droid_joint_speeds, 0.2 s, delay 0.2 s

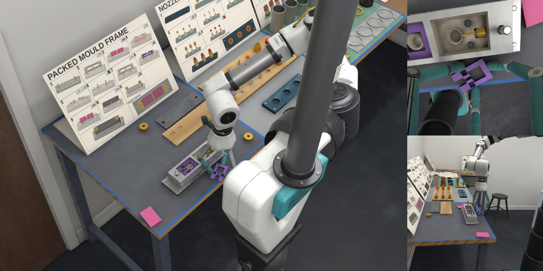R joints 77 58 -116 113 -114 60 11, 345 -231 812, 0 0 -100, -61 -79 0, 44, tips 0 -27 200, 25 15 199, -25 15 200. Torso joints 468. Base. Camera -283 517 2182, 43 -46 -78, -73 -69 1

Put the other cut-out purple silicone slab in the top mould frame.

[0.04, 0.03, 0.01, 0.05, 0.02, 0.04, 0.00, 0.84, 0.000, 0.000, 0.000, 0.000, 0.000, 0.000, 0.000, 0.000, 0.000, 0.000, 0.000, 0.000, 0.00]
